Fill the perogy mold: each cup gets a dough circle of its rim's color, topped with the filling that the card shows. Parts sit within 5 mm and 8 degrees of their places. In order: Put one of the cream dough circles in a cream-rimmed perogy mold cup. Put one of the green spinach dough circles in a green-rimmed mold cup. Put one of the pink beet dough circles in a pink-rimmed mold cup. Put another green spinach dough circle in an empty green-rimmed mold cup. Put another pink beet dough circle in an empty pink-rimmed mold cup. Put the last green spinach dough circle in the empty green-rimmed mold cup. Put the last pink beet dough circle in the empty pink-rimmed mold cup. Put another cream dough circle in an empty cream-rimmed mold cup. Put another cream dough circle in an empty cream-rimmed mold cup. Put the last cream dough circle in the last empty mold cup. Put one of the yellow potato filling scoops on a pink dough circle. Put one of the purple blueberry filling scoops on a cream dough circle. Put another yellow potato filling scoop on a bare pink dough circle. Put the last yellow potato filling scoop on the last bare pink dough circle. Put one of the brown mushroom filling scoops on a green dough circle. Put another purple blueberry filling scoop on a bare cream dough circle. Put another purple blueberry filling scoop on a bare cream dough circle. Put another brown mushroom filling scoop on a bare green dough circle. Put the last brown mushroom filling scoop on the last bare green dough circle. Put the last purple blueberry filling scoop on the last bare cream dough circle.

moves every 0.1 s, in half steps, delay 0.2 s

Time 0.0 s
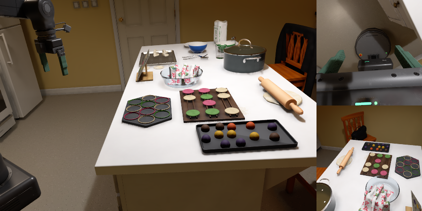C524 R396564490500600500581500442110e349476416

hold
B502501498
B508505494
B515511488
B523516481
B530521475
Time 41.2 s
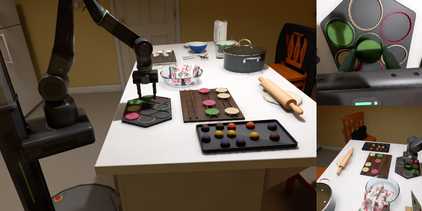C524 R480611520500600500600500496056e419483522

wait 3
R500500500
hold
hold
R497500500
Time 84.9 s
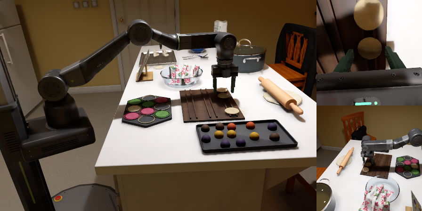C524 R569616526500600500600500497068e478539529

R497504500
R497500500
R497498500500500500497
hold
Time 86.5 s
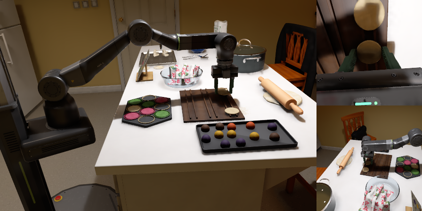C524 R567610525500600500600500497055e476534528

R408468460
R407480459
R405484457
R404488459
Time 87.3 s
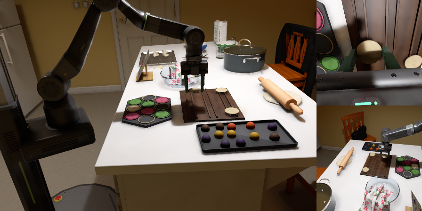C524 R525601505500600500600500497055e447498517

R404502459
R404506459
R405508457
R405510457
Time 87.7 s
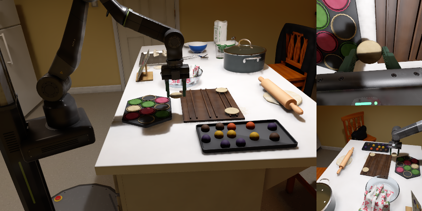C524 R507602497500600500600500497055e434490513

R405514457
R412522459
R423528466
R445528476
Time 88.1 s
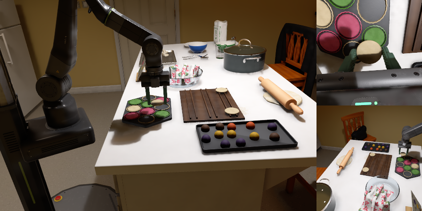C524 R486607486500600500600500497055e423484509

R467526486
R485516495
hold
hold
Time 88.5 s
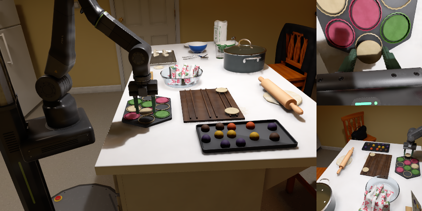C524 R479611483500600500600500497055e422484507

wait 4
R500500500
hold
hold
hold
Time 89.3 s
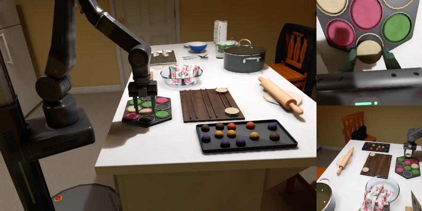C524 R480611483500600500600500497055e422484507

R498512501
R498524501
R498526501
R498520501500500500513
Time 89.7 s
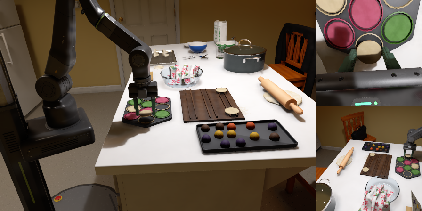C524 R480615483500600500600500497055e425485507

R497512500
hold
R498500501
hold
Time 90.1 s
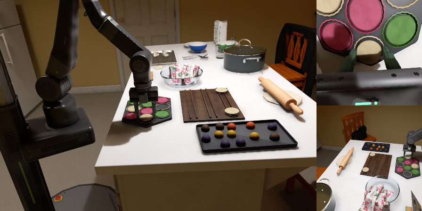C524 R480617483500600500600500497068e427486507

hold
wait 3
R498478501
R503454500
R530442501
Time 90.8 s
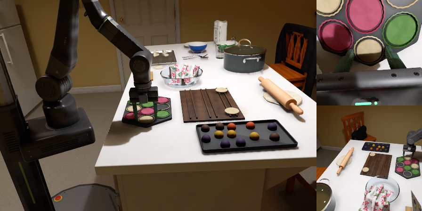C524 R480616483500600500600500497068e426486507

R562442502
R586454502
R596470502
R600480504
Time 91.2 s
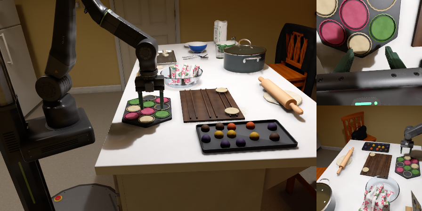C524 R495603484500600500600500497068e426486508

R602486505
R603490504
R602494502
R602498502
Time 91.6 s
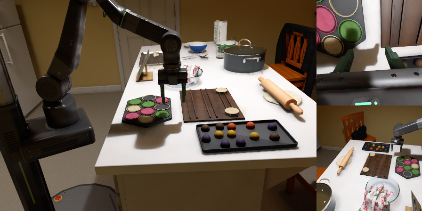C524 R517601484499600500600501497068e440493508

R602500502
R600504504
R600506504
R600510504
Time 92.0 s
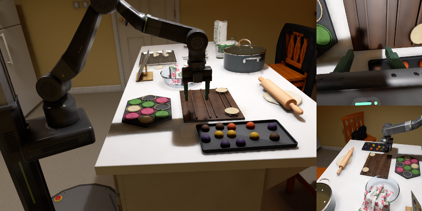C524 R537601485499600500600501497068e456506507

R600514504
R593522504
R582528504
R558528500
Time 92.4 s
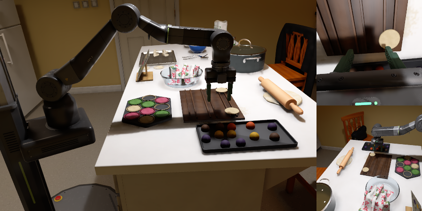C524 R562606486499600500600501497068e472526508

R533524501
R513512500
hold
R498498501
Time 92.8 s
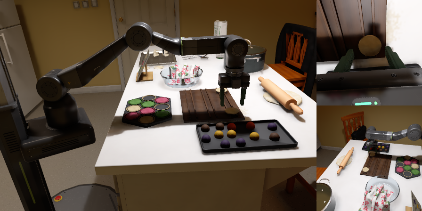C524 R568610486499600500600501497068e479539508

hold
hold
hold
R496496501
hold
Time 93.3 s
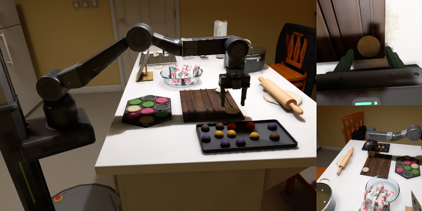C524 R569611486500600500600500497068e479539508

hold
hold
R496514501
R496530501
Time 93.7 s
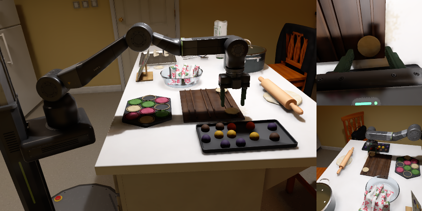C524 R568611486500600500600500497068e479539508

R496534501
R497524500499500498497
R496514501499500498496
R497506503
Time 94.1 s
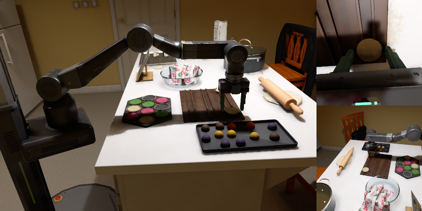C524 R568617486500600500600500497068e480540508

R498500501500500500497
hold
R497498500500500500497
hold
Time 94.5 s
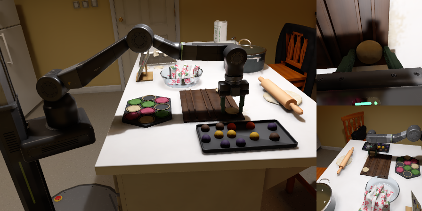C524 R568618486500600500600500497061e480540508

R496498501500500500497
hold
hold
R498498501
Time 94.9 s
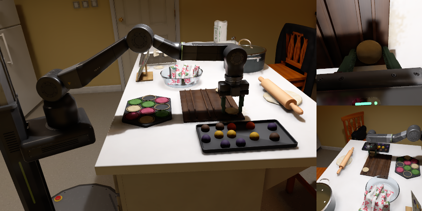C524 R568618486500600500600500497056e480540508

hold
hold
R497476500
R493452504
R469438519
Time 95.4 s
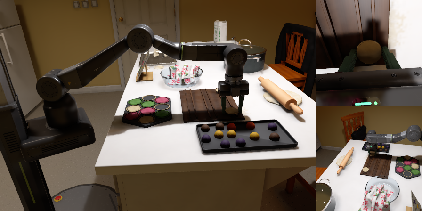C524 R568618486500600500600500497056e480540508

R442440537
R421452549
R412468554
R409478554
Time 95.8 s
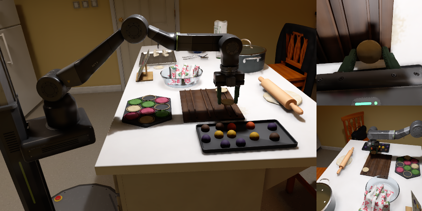C524 R557605493500600500600500497056e470522511

R409484554
R408488555
R408492558
R409494557
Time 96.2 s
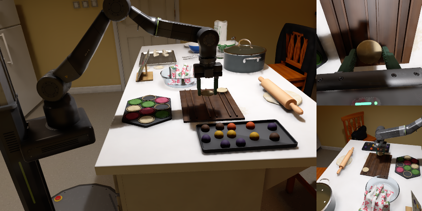C524 R538602504500600500600500497056e454504517

R408496555
R408500555
R408502555
R411504555
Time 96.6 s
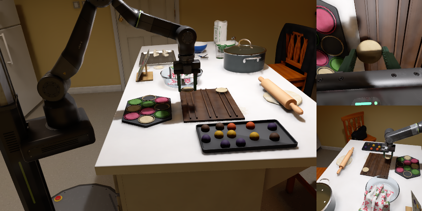C524 R520601515500600500600500497056e439493522

R411506555
R409512554
R409516554
R415522552
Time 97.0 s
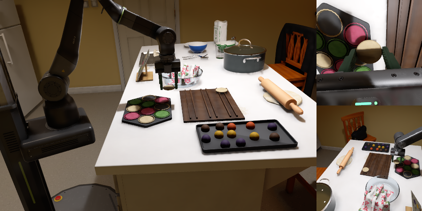C524 R501603527500600500600500497056e426487526

R426526545
R448528531
R467528517
R485516507
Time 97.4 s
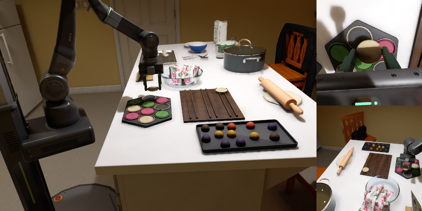C524 R483609538500600500600500497056e419484529

R494504502
hold
hold
hold
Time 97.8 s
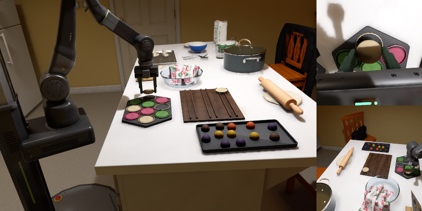C524 R481611539500600500600500497056e419484530

hold
R499500498
R500500497
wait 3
R497514500
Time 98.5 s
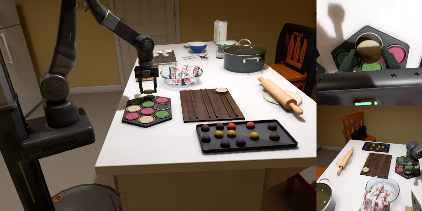C524 R481611538500600500600500497056e420484530

R496526501
R497526503
R498518501502500499513
R499512498
hold
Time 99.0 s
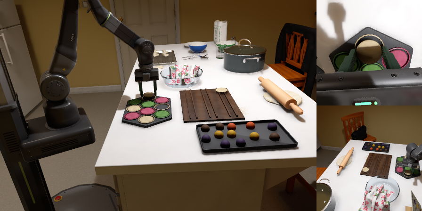C524 R481616539500600500600500497056e423486531

hold
hold
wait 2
R497478500
R503454500
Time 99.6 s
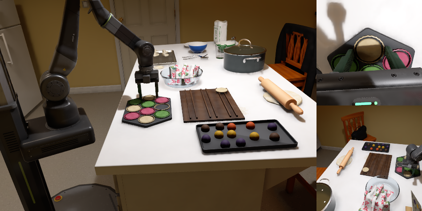C524 R481617539500600500600500497069e424486531

R533442501
R565442502
R588454504
R597468506
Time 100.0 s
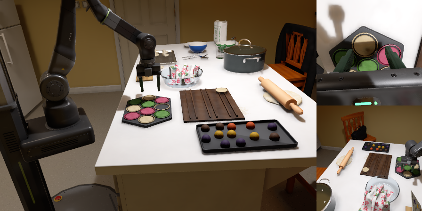C524 R490605539500600501600500497069e421485529

R602480505
R602488505
R605492505
R605494505
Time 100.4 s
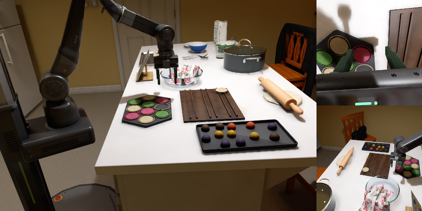C524 R513601541500600500600500497069e434491531

R603496504
R602500505499500498500
R603504507
R603508507
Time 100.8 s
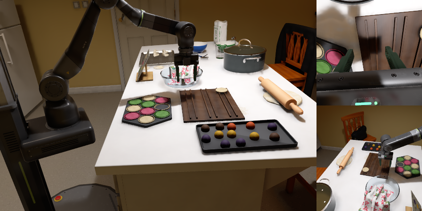C524 R536601542500600500600500497069e450503534

R603510504
R602514505
R595522506
R585528507
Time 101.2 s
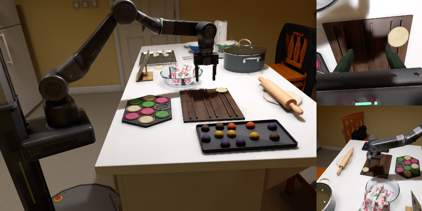C524 R556603543499600500600501497069e467522536

R561530503
R534526500
R513512500
hold
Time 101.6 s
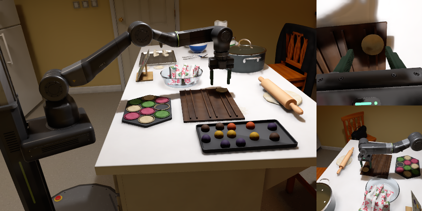C524 R571610544500600500600500497069e478543538

hold
R498498501
hold
R498508501
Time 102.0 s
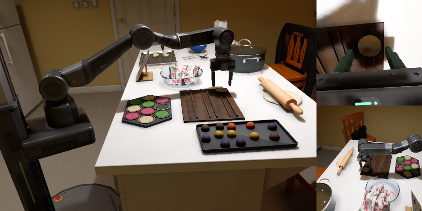C524 R571610544500600500600500497069e478544538

R498522501
R498532501
R497528500
R496520501500500500497
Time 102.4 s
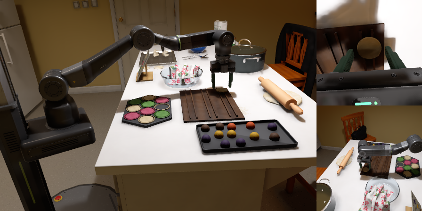C524 R571615544500600500600500497069e479546538

R497510500
R497502500500500500496
R497498500
hold
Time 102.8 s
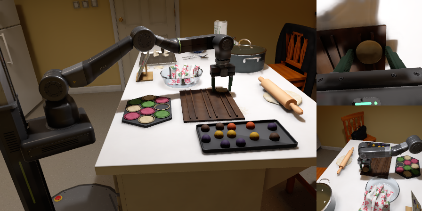C524 R571618544500600500600500497065e479546538

R497498500500500500497
hold
R497498500500500500497
hold
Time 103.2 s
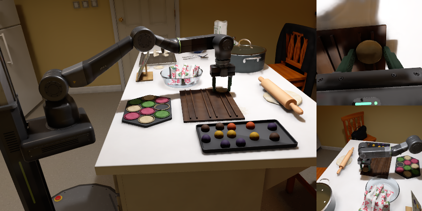C524 R571618544500600500600500497062e479546538

R498498501500500500497
hold
hold
hold
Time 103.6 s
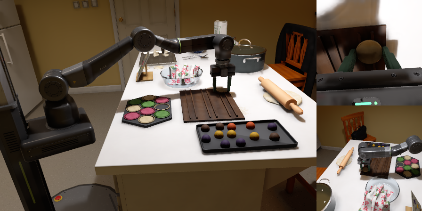C524 R571618544500600500600500497056e479547538

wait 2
R496498501502500499497
R496498501502500499496
R496498501500500500509
R497498500500500500497
hold
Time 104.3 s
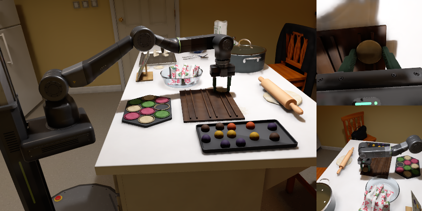C524 R571618544500600501600500497054e479546538

hold
hold
hold
hold
